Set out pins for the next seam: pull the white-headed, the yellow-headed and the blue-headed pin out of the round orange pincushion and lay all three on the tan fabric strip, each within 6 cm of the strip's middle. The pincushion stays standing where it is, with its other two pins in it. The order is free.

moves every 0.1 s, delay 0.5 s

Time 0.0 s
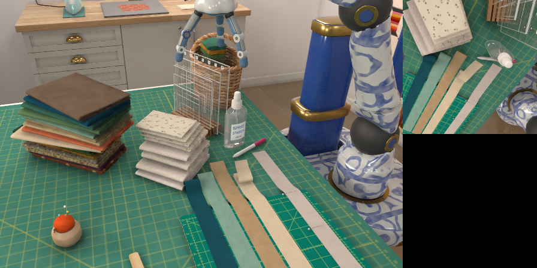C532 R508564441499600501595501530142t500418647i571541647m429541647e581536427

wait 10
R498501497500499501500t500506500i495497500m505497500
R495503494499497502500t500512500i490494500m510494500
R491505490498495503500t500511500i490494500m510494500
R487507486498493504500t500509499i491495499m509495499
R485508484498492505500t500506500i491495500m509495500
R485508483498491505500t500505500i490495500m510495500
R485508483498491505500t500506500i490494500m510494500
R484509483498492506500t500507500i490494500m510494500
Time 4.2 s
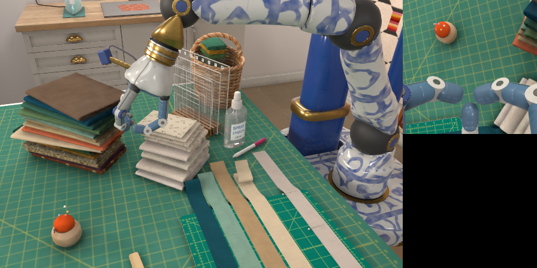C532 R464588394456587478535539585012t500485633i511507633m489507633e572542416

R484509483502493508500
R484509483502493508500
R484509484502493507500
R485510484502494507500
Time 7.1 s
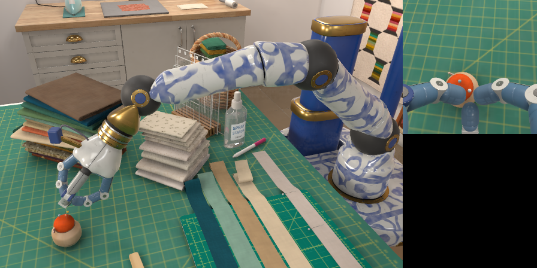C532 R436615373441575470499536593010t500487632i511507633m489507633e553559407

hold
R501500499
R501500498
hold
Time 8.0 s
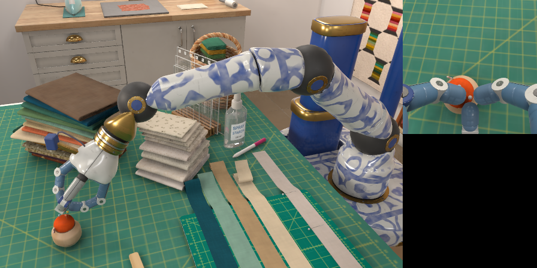C532 R435617372440574470499536593010t500487632i511507633m489507633e551561407

Rt500505500i495497499m505497499
Rt500503500i498499499m502499499
R500499499t500502498i496498497m504497497
R500498498t500502498i495497496m505497496
R500498498t500502497i494497495m506497495
R500498498t500504497i493497495m507496495
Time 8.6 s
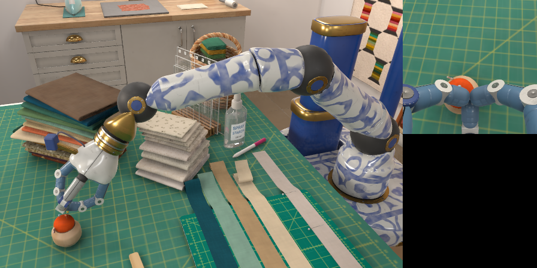C532 R435617372440574470499536593001t500491633i507504633m493504633e551562407

R500498499i492496494m508496494
R500498499t500505498
R500498499t500505497i492495494m508495494
R501498499t500506496i491495493m509495493
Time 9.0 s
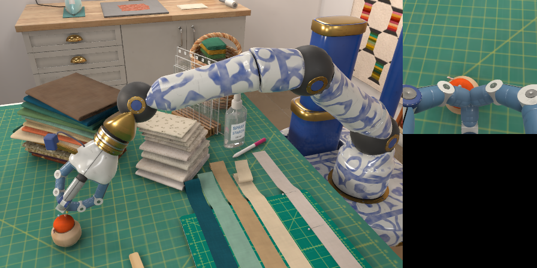C532 R435616371440574470499536593000t500493632i507503633m493503633e551562406

Rt500506496i490495493m510494493
R500498499m510494492
R500498499
R500498499t500505497i492496494m507496494
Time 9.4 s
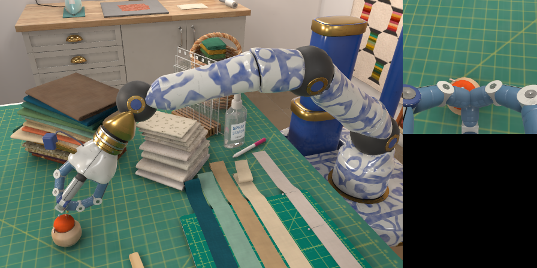C532 R435615371440574470499537593000t500493632i506503632m494504633e551562406

R500498500t500501499i497498498m503498498
R500498500
R500498500t500501499i498498498m502498497
R500498500t500501499m503498497
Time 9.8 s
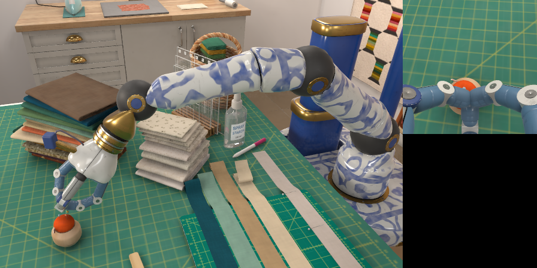C532 R435615370440574470499537593000t500493632i506503633m494503633e551562406

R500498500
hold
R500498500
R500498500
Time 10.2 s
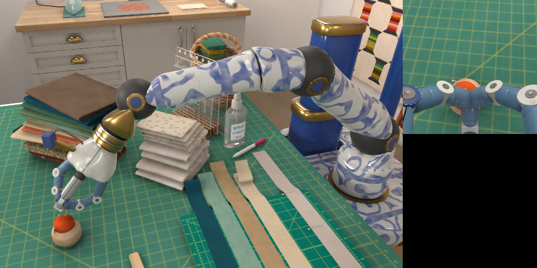C532 R435614370440574470499536593000t500492632i506503633m494504633e551562406

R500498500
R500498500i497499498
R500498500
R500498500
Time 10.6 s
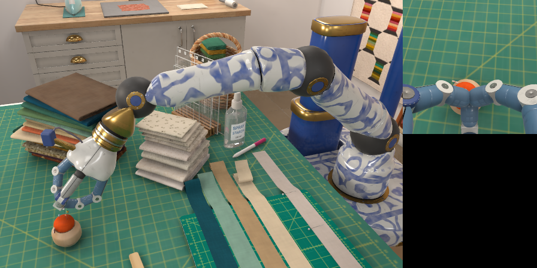C532 R435613370440574470499536593000t500492632i506503633m493503633e551562406

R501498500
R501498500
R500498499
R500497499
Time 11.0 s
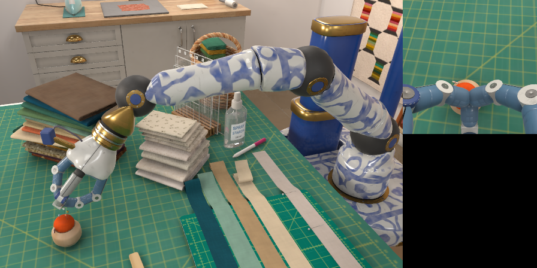C532 R435613370440574470499536593000t500492632i506503633m493503633e551562406

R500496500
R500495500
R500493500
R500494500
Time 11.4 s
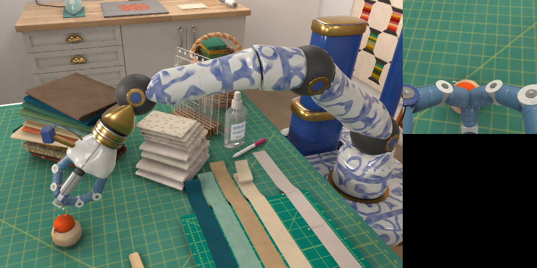C532 R435612370440574470499536593000t500492632i506503633m493503633e552561406

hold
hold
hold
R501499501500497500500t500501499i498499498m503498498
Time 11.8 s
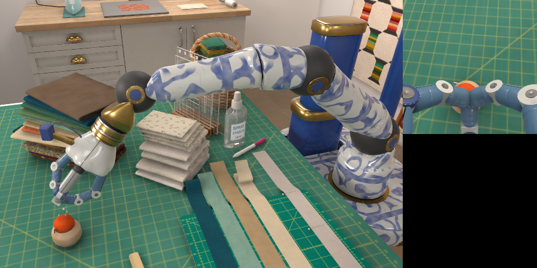C532 R435610370440574470499536593000t500492632i506503633m493503633e552561406

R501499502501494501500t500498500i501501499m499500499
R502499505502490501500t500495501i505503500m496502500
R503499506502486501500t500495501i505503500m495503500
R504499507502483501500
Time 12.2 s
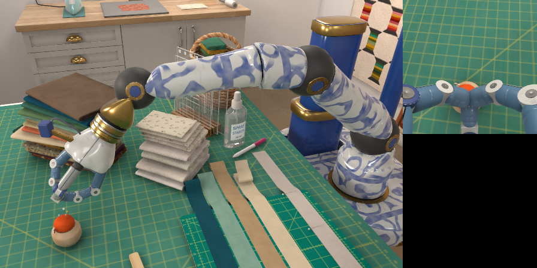C532 R435609370440574470499536593000t500492632i506503633m493503633e552561406

R505499507502482502500
R505499507501482502500
R504499508501482502500
R503500508501483503500
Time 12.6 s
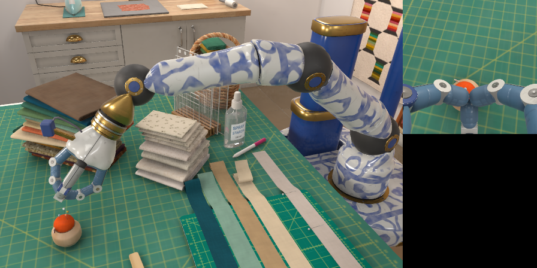C532 R436609371443575465488534593005t500489633i509505632m491504633e551561409

R503500506500484503500i499500500
R503499505500488502500
R502500503500492501500
R501500501
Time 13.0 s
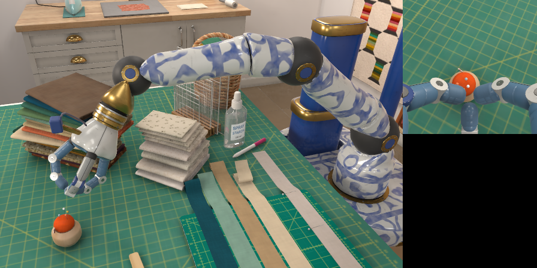C532 R438608374452574454463531588011t500487633i512506633m488506633e548560416

Rt500501500
hold
hold
R499503498
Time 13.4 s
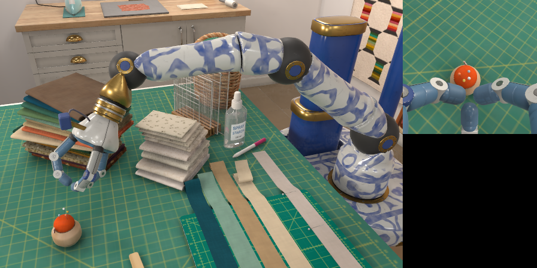C532 R439608376459573445445528579011t500486633i511506633m488506633e545562422

R497506496501499501500
R495510493502499501500
R493513491502499501500
R493513491502499501500
R494510492
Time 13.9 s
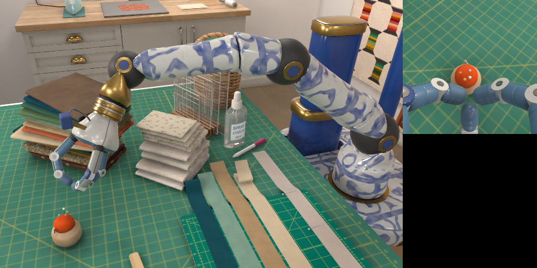C532 R439609376460573445443528577010t500487633i511506632m488506633e545563422

R496508494
R497507495
R497504497
R498502498
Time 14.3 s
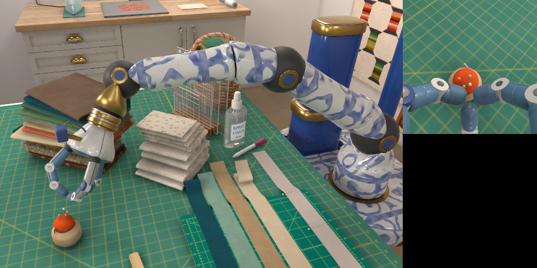C532 R437613373460574446442525577010t500487633i511506632m488506633e542567421

hold
hold
R500500500
hold
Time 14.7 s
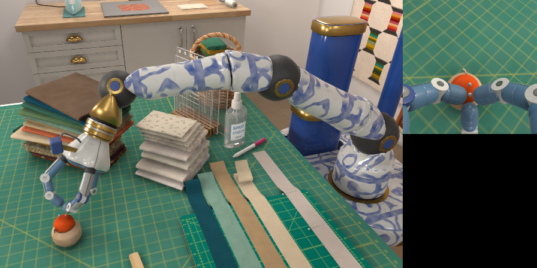C532 R435617370460574446441524577010t500487633i511506632m488506633e540571419

Rt500503500i498499500m503499500
Rt500505500i496498500m505498500
Rt500505500
Rt500505500i496498500m505497500
Rt500504500i496497500m505497500
R500499499t500501499i499499499m502499498
Rt500503497i495497496m505497495
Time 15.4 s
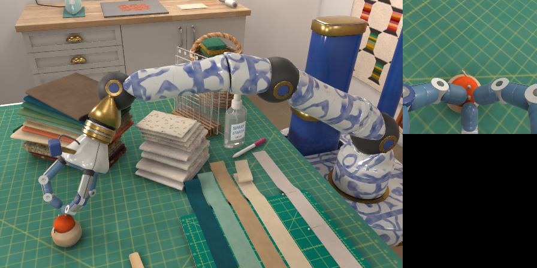C532 R435617370460574446441524577009t500488633i511506633m489506633e540572419

R500499498
R500498499t500504497i494497496m505497496
R500498499t500504498m506496496
R500498499t500505497i493497495m507496495
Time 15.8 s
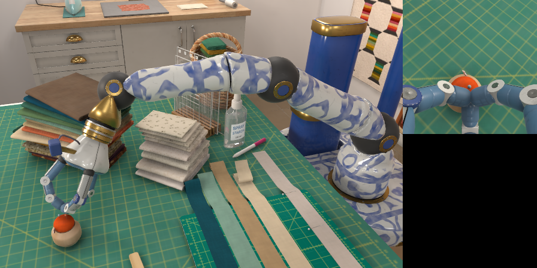C532 R435617370460574446441524577000t500493633i507504633m493504634e540572419

R500498499
R501497499
hold
R500498499
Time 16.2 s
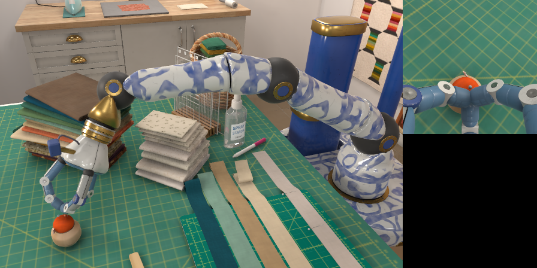C532 R435617369460574446441524577000t500494632i507504633m494504633e540572418

R500498499
R500498500
R500497500
R500498500
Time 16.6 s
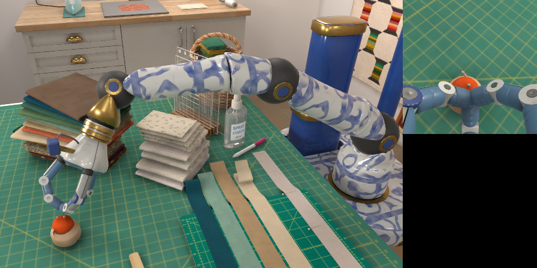C532 R435616369460574446441524577000t500494633i507504633m494504633e540572418

hold
R501498500
R500497500
hold
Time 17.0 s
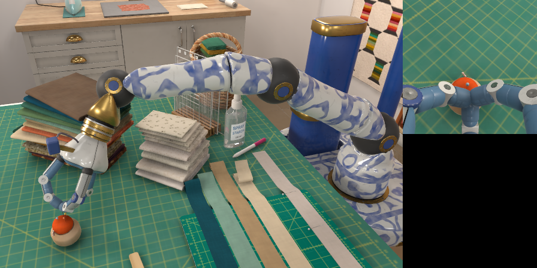C532 R435615369460574446441524577000t500494633i507504633m494504633e539572418

R500498500
hold
R500498500
R500498500
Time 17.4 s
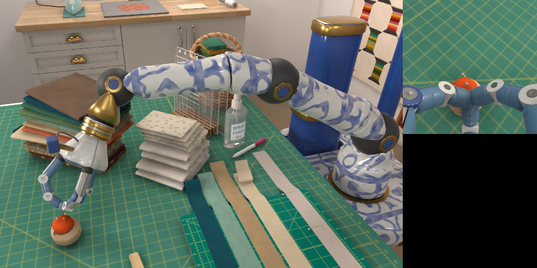C532 R435615369460574446441524577000t500494633i507504633m494504633e540572418

R500498500
R500497500
hold
R500498500
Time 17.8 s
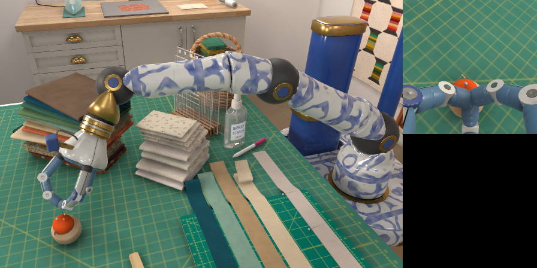C532 R435614369460574446441524577000t500494633i507504633m494504633e539572418

R501498499
R501498500
R500497500
R500495500
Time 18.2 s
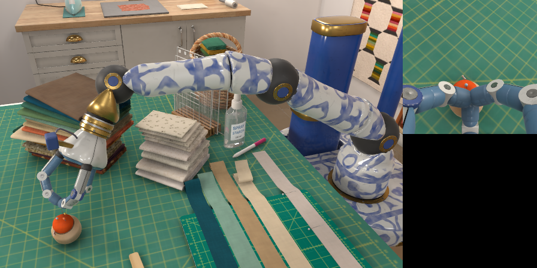C532 R435613369460574446441524577000t500494633i507504633m494504633e539572418

R500494500
R500493500
R500495500
hold
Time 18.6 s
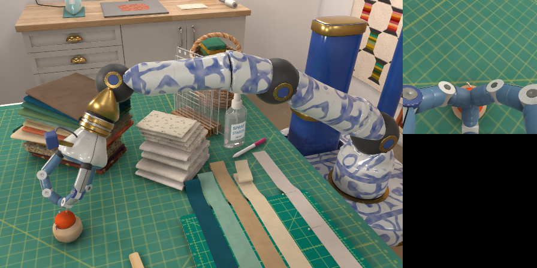C532 R435612369460574446441524577000t500494633i507504633m494504633e539572418

hold
hold
R500496500
R503491500501499500500
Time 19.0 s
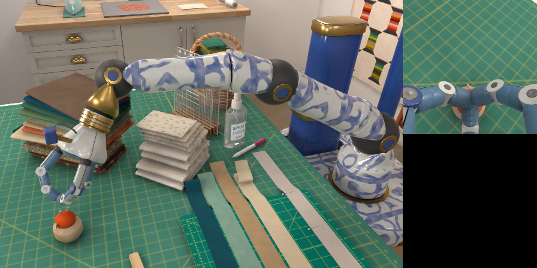C532 R435610369460574446441524577000t500494633i507504633m494504633e539573418

R511489501504498500500
R522490501507497499500
R536495500510495498500i492496494m507495494
R546501500513493497500t500506496m508495494
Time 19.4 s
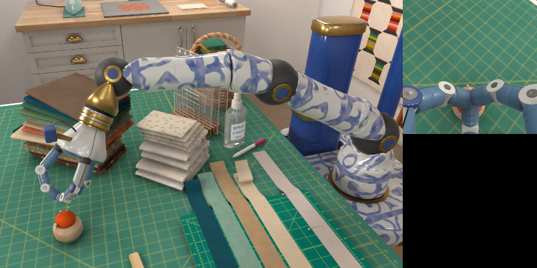C532 R435609369460574446441524577000t500494633i507504633m494504633e539573418

R552504501515492496500i491495493m509495493e534465495
R553506502516492495500t500507495i490495492m510494492
R553506502516492494500
R553506501516491494500
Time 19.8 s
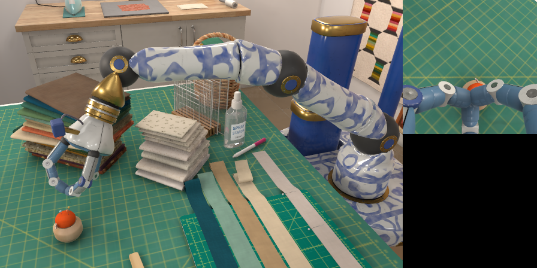C532 R442606369462578450439519577000t500494633i507504633m494504633e543568417

R553506501516491494500
R553507501515491493500
R552507501515491492500
R553506501515490492500
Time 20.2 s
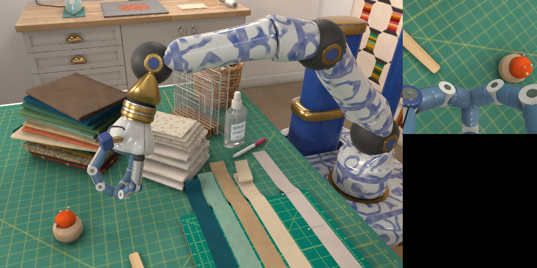C532 R463608370471589464431507572000t500494632i507504633m494504633e558552415

R553506501514490492500
R552507502513491492500
R551508501512491492500
R547510501511492492500
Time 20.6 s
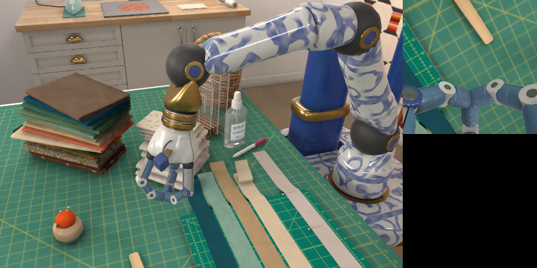C532 R486611371482597481423499563000t500494632i507504633m494504633e571543413

R539516501509494493500
R531522500506496495500
R521524500
R513522499
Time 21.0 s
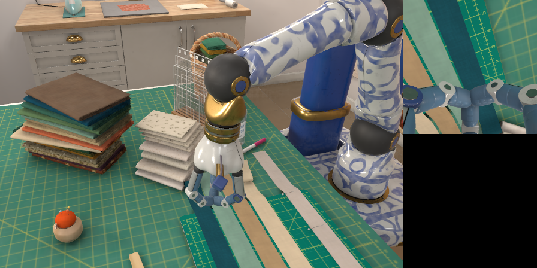C532 R509614373494600498414496551000t500494632i507504633m494504633e581539413

R506517497
R502513495
R500510495
R500509497
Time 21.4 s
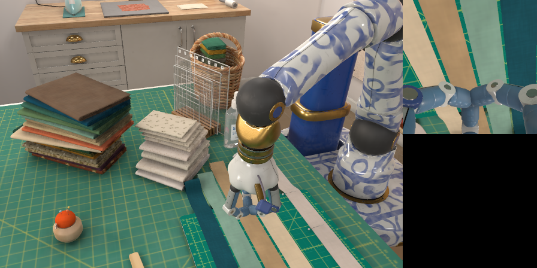C532 R525622373501600509410497544000t500494632i507504633m494504633e587537413

R499507498
R499504499
hold
hold
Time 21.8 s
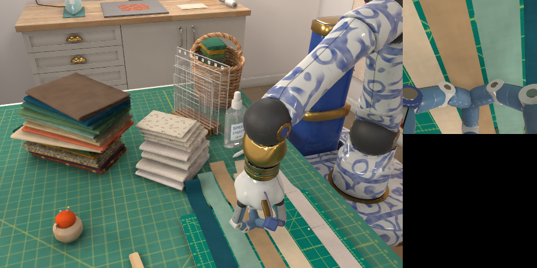C532 R527629372502600509410498544000t500494632i508504633m494504633e587537412

hold
Ri489495491m509494493
Rt500503498i494497496m505497497
Rt500500501i499500500m501500500
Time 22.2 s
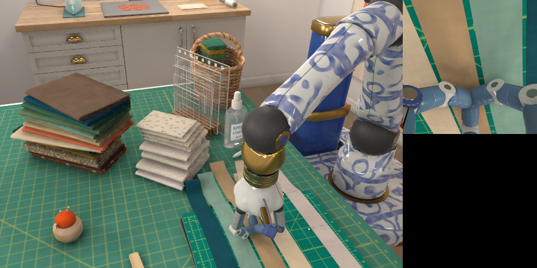C532 R527631371502600509410498544000t500494632i508504634m494504633e586538410

Rt500499500i501500500m499500500
Rt500494500i504503500m495502500
Rt500494499i503502499m495502499
hold
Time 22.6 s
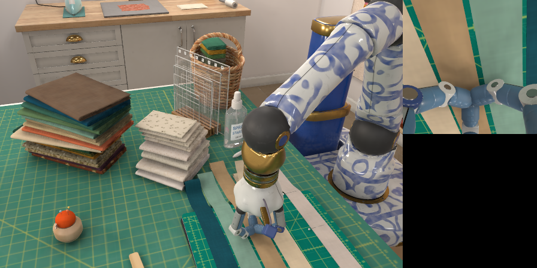C532 R527631371502600509410498544000t500494632i508504634m494504633e586538410

Ri501501499
hold
R500498500
R500496500
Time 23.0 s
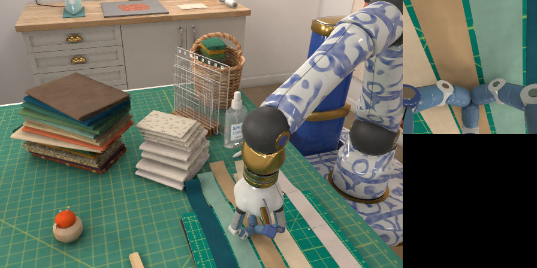C532 R527632371502600509410498544006t500489633i510506634m491506633e586538410

R499490500
R497483500499500501500
R489479501497500503500
R477479503495499505500
R465482505492498507500
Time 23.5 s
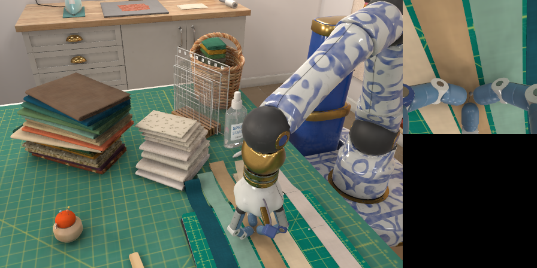C532 R527631371502600509410498544010t500487632i511506633m489507633e586538410

R456486506490498509500e491500510
R451488507489498510500
R449489507488498511500
R450490507488498512500
